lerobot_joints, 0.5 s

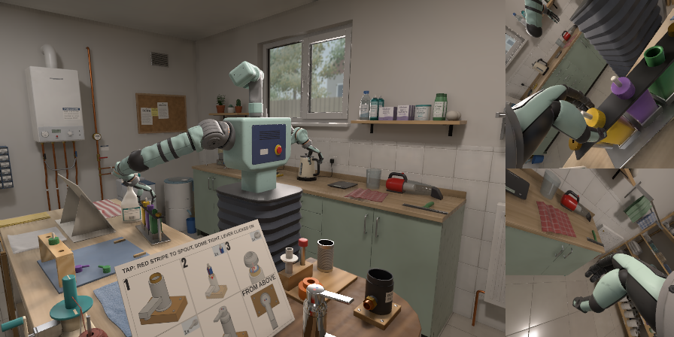R joints 58 15 105 139 -39 -94 23, 31 -561 291, 0 0 -100, -72 -69 0, 40, tips 12 13 104, 18 66 105, 3 66 105. L joints 42 59 -50 68 141 -96 -70, 437 338 145, 0 0 -100, 25 97 0, 39, tips 13 -13 105, 18 -65 105, 3 -65 105. Torso joints 455. Base. Camera -973 1001 571, 69 -70 -17, -71 -70 -1
{"right_j1.pos": 58.1, "right_j2.pos": 15.0, "right_j3.pos": 104.7, "right_j4.pos": 139.4, "right_j5.pos": -39.4, "right_j6.pos": -93.9, "right_j7.pos": 22.7, "right_grip.pos": 50, "right_thumb_x.pos": 12.4, "right_thumb_y.pos": 12.7, "right_thumb_z.pos": 104.2, "right_index_x.pos": 17.9, "right_index_y.pos": 65.6, "right_index_z.pos": 105.4, "right_middle_x.pos": 3.3, "right_middle_y.pos": 65.7, "right_middle_z.pos": 105.2, "left_j1.pos": 42.2, "left_j2.pos": 59.1, "left_j3.pos": -50.5, "left_j4.pos": 68.0, "left_j5.pos": 141.0, "left_j6.pos": -95.6, "left_j7.pos": -70.3, "left_grip.pos": 48, "left_thumb_x.pos": 12.6, "left_thumb_y.pos": -13.4, "left_thumb_z.pos": 104.6, "left_index_x.pos": 17.8, "left_index_y.pos": -65.0, "left_index_z.pos": 105.5, "left_middle_x.pos": 3.5, "left_middle_y.pos": -64.9, "left_middle_z.pos": 105.0, "t1.pos": 455.1, "forward.pos": 0.0, "left.pos": 0.0, "turn_left.pos": 0.0}

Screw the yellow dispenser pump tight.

{"right_j1.pos": 58.1, "right_j2.pos": 14.9, "right_j3.pos": 104.7, "right_j4.pos": 139.4, "right_j5.pos": -39.4, "right_j6.pos": -93.9, "right_j7.pos": 22.7, "right_grip.pos": 50, "right_thumb_x.pos": 12.2, "right_thumb_y.pos": 12.9, "right_thumb_z.pos": 104.2, "right_index_x.pos": 18.0, "right_index_y.pos": 65.7, "right_index_z.pos": 105.3, "right_middle_x.pos": 3.3, "right_middle_y.pos": 65.6, "right_middle_z.pos": 105.2, "left_j1.pos": 42.5, "left_j2.pos": 59.0, "left_j3.pos": -50.5, "left_j4.pos": 67.8, "left_j5.pos": 141.2, "left_j6.pos": -95.8, "left_j7.pos": -70.2, "left_grip.pos": 15, "left_thumb_x.pos": 12.7, "left_thumb_y.pos": -21.5, "left_thumb_z.pos": 104.6, "left_index_x.pos": 17.8, "left_index_y.pos": -54.3, "left_index_z.pos": 105.5, "left_middle_x.pos": 3.5, "left_middle_y.pos": -56.0, "left_middle_z.pos": 105.6, "t1.pos": 455.1, "forward.pos": -0.1, "left.pos": -0.1, "turn_left.pos": 0.0}
